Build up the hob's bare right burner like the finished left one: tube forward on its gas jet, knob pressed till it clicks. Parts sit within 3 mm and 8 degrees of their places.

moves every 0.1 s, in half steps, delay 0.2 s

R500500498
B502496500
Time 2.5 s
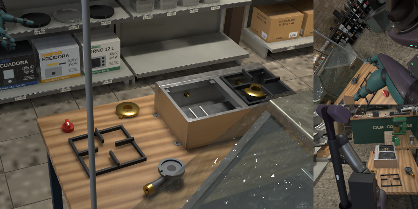C534 R391683625593518468465521409096t515488623i521606624m504606625r487607622l472604602e321612611

B507486500
R501498494 B513473500
B519461500
B523453501
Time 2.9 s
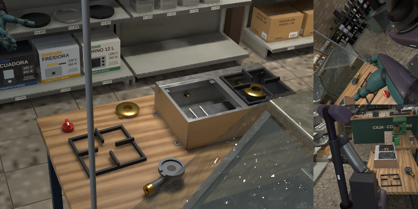C534 R393683622593517468465521409096t515488623i521606624m504606625r487607622l472604602e322612610

B524449501
B524449500
B522453500
B519461501
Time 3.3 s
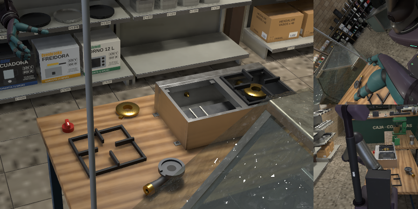C534 R410683604593518468465521409096t515488623i521606624m504606625r487607622l472604602e337612593

B514472501
B507485500
hold
hold
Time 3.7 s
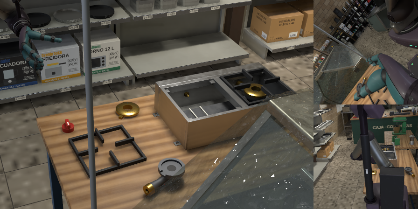C534 R422683592593518468465521409096t515488623i521606624m504606625r487607622l472604602e351612580

hold
hold
hold
hold
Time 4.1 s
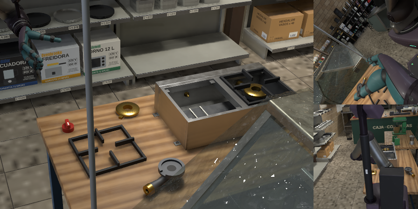C534 R421683593593517468465521409096t515488623i521606624m504606625r487607622l472604602e351612579

hold
hold
R509504493509500493500
R519508488521502486500
R531514483530502481500
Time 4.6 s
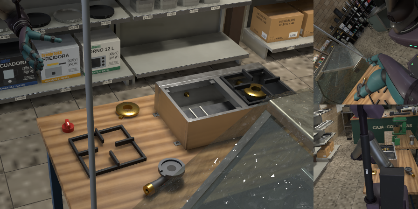C534 R422683592593518468465521409096t515488623i521606624m504606625r487607622l472604602e351612579

R536516481536504477500
R538520480540504474500
R540520480542504474500
R540520478542504474500
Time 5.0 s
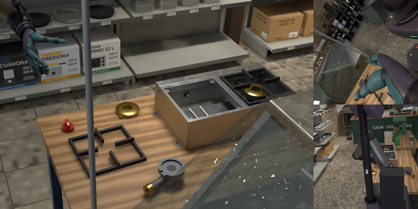C534 R426685590594513469467538413096t515488623i521606624m504606625r487607622l472604602e352612578

R540520480542504476500
R540522480542506476500
R540522480542506476500
R542522480542506476500
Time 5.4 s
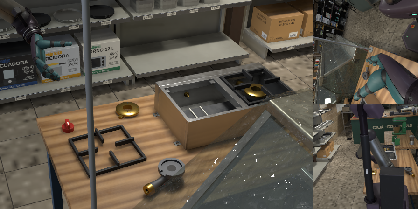C534 R433688587595505469473562426096t515488623i521606624m504606625r487607622l472604602e353611576

R542522480542506478500
R542524480542506478500
R542524480542508480500
R542524480542508480500e502500502
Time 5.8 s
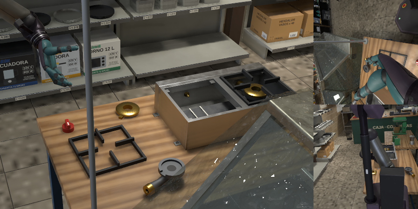C534 R440692584594499466480581445096t515488623i521606624m504606625r487607622l472604602e355610575

R542524480544508480500
R542524480544508480500
R542526480545508482500
R544526480545508484500
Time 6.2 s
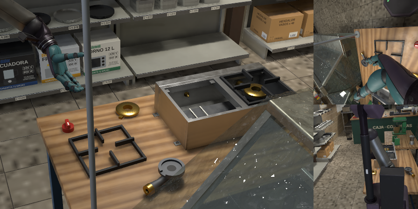C534 R448696581592497461490594468096t515488623i521606624m504606625r487607622l472604602e356610575

R544528480545508484500
R544528478545508486500
R544528478545508486500
R544526480547510488500
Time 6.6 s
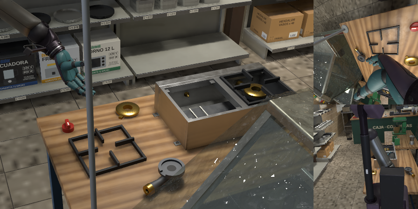C534 R455701578589498455499600494096t515488623i521606624m504606625r487607622l472604602e358611577

R544528480547510490500
R546530478547510492500
R546530478547510492500
R546530478547510492500
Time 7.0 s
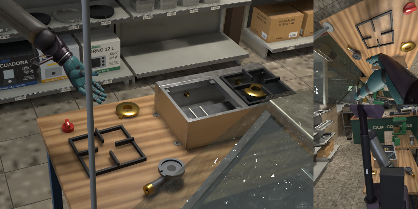C534 R463706574586503450508598520096t515488623i521606624m504606625r487607622l472604602e360613580

R546530478548510494500
R546532478548510496500
R546532478546510498500e525564570
R548532477546510500500e541556554
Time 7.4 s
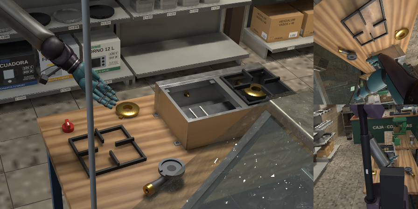C534 R471712571583514447515588546096t515488623i521606624m504606625r487607622l472604602e362618588

R550530475548510502500e559540531
R550532473548510502500e573526511
R548534475549510504500e584514492
R548534475547510506500e590506478
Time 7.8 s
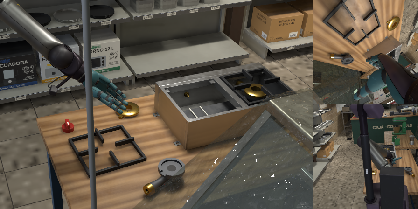C534 R479718567580528447519572567096t515488623i521606624m504606625r487607622l472604602e368628598

R548534475547510508500e593504465
R548536473547510510500e596502455
R550536473545510512500e598504449
R550536473545510514500e597506445
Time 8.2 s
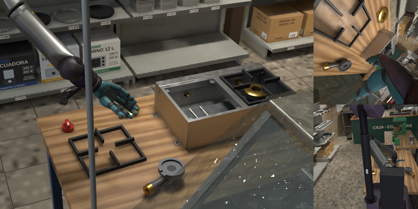C534 R488725564576544452522552583096t515488623i521606624m504606625r487607622l472604602e383630595

R548538473546512516500e595512443
R548538473546512518500e593518441
R548538473544512520500e589526440
R548538473542510522500
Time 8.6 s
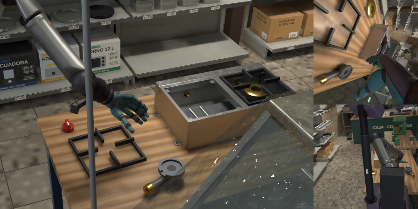C534 R496732560569561461525530592096t515488623i521606624m504606625r487607622l472604602e399631586

R548540473542510522500
R546538476539506527500
R544534478533500533500
R542532480530496537500
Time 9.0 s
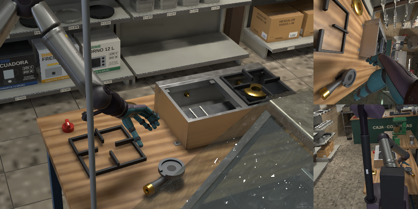C534 R504740557558577475529510595096t515488623i521606624m504606625r487607622l472604602e413636576

R540532478528494540500
R538532480528494540500
R538532478528492540500
R538532480528492540500
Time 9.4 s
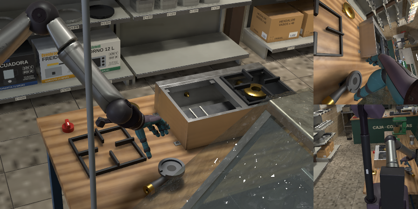C534 R511746554541591491528497596096t515488623i521606624m504606625r487607622l472604602e426644565

R538532480526492540500
R535530483523494536500
R527524485521494530500
R515516491514496519500
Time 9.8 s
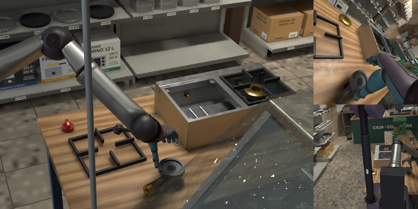C534 R517752551519598507525488596096t515488623i521606624m504606625r487607622l472604602e437659553

hold
hold
hold
hold
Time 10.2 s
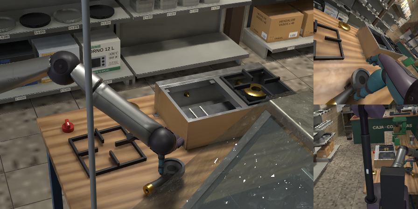C534 R520756550504599516524483596096t515488623i521606624m504606625r487607622l472604602e442671544

hold
hold
hold
R498496500
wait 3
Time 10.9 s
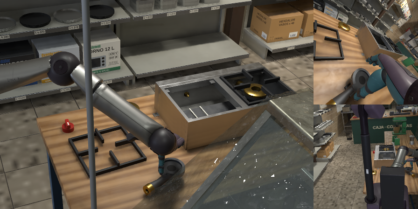C534 R520756550505598517524483595096t515488623i521606624m504606625r487607622l472604602e442671544

R502504500500494500500
R508512501500488500500
R512518501500482500500
R510520503500482500500
R506530501
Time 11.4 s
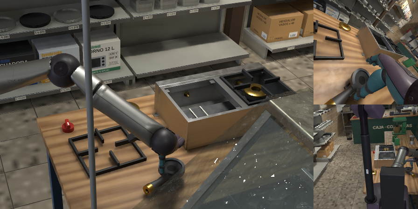C534 R521756550504598517521483596096t515488623i521606624m504606625r487607622l472604602e442673543

R502540500500494500500
R498550500
R498550500
R498534500
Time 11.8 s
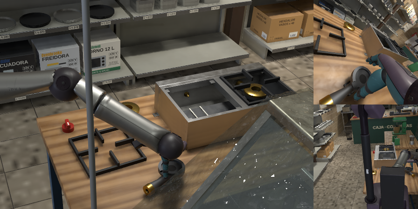C534 R523761550502599517514483598096t515488623i521606624m504606625r487607622l472604602e444682539

R498518500
hold
Rt500505501i500495501m500495500r500495500l500497502
hold
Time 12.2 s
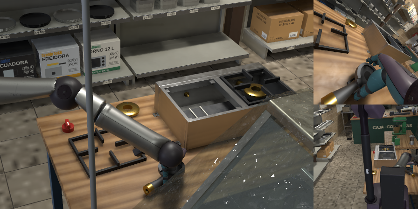C534 R523768550502599517513483598096t515488623i521606624m504606625r487607622l472604602e444687537

Rt500505501i500493501m500495500r500495500l500497502
Rt500506500i500494500m500495500r500495500l500496502
Rt500506500i500495500m500495500r500495500
Rt500505500i500496500m500499500r500495500l500497501
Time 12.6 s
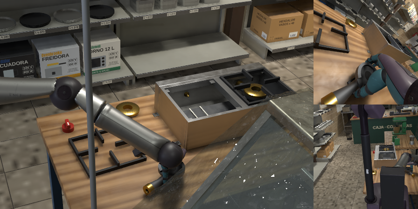C534 R523768550502599517513483598091t515493624i521598626m504601625r488601622l472601604e444688537

Rt500501500i500499500r500494500l500498501
Rt501519501i500491501m500495500r500498500l500496502
Rt502538498i499481501m500489500r500495501
Rt503551493i499474500m500485500r500493501
Ri499474500m500484500
Rt503548491i499472498m501482499r501492501l501498501
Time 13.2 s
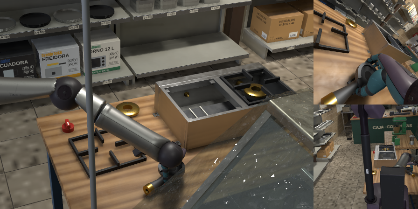C534 R523768550502599517513483598081t515501624i521594626m504599625r487597621l472595607e444688537

hold
Rm501481499
Ri498472499
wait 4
R496494502
hold
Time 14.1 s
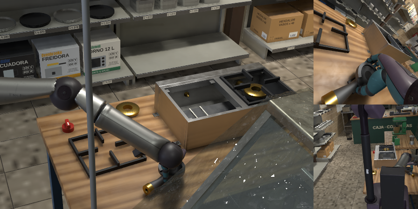C534 R523768550502599517513483598079t516502624i522594625m504599625r487597622l473592608e444688537

hold
hold
R498482500
R498466500
R498436500
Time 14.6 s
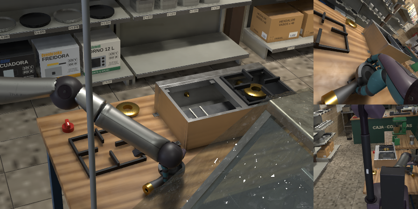C534 R523768550502599517513483598079t516502624i522594625m504599625r487597622l473592608e444687537

R498408500t500548492i497472499r502492501
R498378498
R496364498
R496360500
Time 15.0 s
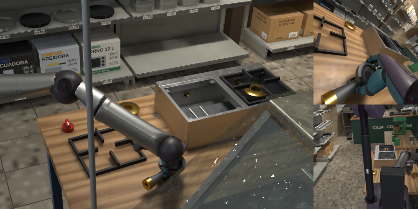C534 R523761551502598517513482598079t517502624i522594625m503599625r487597622l473592608e444681539

R496366500
R498388498
R498412498t499548491r502493500
R496446500
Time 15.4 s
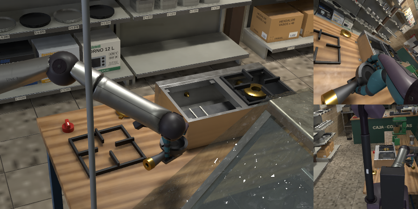C534 R523739551503598517513482598079t517502625i521594625m503599625r487597622l473592608e441668541

R496470500
hold
hold
hold
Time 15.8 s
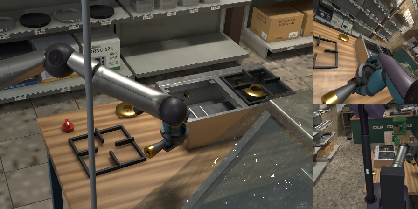C534 R523729551502598517514483598079t515502624i521594625m503599625r488597622l473592608e440663542

hold
hold
R498494498
hold
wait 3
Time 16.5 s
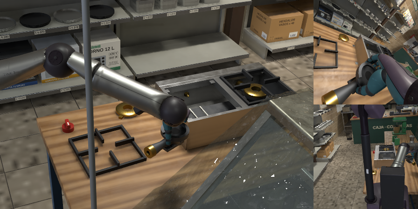C534 R523729550502598517514482598079t515502624i521594625m503599625r488598622l473592608e440663541

B499504498
B497511493
B494520488
B492528484
B491535480
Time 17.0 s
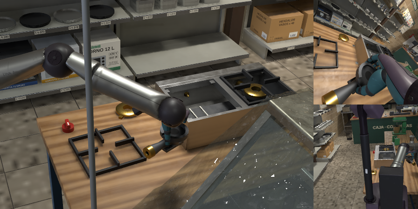C534 R521729550502598518515482597079t515502624i521594625m503599625r488598622l473592608e439663542

B490541476
B488547472
B486553469
B485558466
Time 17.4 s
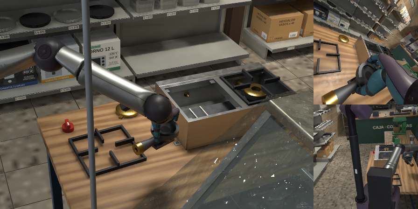C534 R513729553504598517521482596079t515502624i521594625m503599625r488598622l473592608e431663549

B485562464
B484565462
B484566460
B483567460
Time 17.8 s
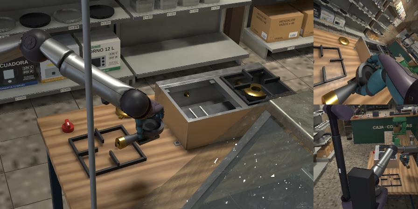C534 R501729558505598517531482593079t515502624i521594625m503599625r488598622l473592608e420663562

B483568460
B483567461
Rt500547492i499472499m502482500r501491501 B484565462
B485562463
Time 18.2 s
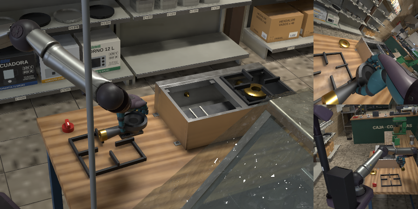C534 R487729564507598516543482589079t515502624i521594625m503599625r488598622l473592608e407663579

B486558465
B487553468
B487548472
B489542475
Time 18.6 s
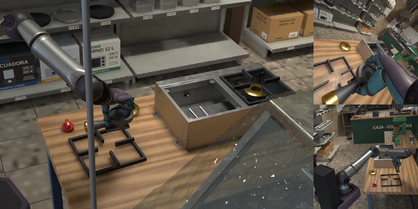C534 R476729572509598515552483583079t515502624i521594625m504599625r488598622l473592608e398663596

B491536479
B492528483
B494520488
B497513493
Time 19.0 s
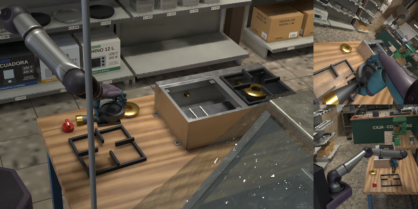C534 R469729578510598514558483579079t515502624i521594625m504599625r488598622l473592608e393663608

B499506497
R497494499 B501504497
B503509495
B506517491
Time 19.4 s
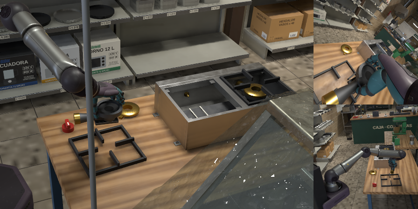C534 R468729580510598514560483578079t515502624i521594625m504599625r488598622l473592608e391663612

B509524488
B512531485
B514537481
B516543478
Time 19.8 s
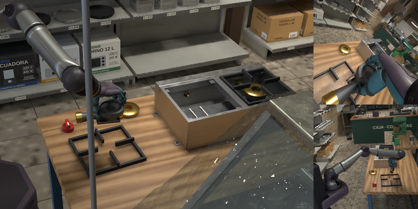C534 R470729582511598514562482576079t515502624i521594625m504599625r488598622l473592608e394663616

B518548475
B520552473
Rt501547492m501482499r502492501 B522556471
B523559469
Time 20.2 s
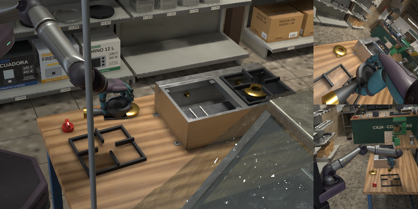C534 R476729588512598513567482572079t515502624i521594625m504599625r488598622l473592608e402663626

B524562468
B525564467
B526565466
B526566466
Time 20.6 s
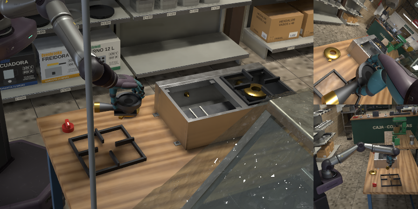C534 R485729595513598512574482565079t515502624i521594625m505599625r488598622l473592608e415663640

B526566466
Rt502547492 B526565466
B525562467
B523560469
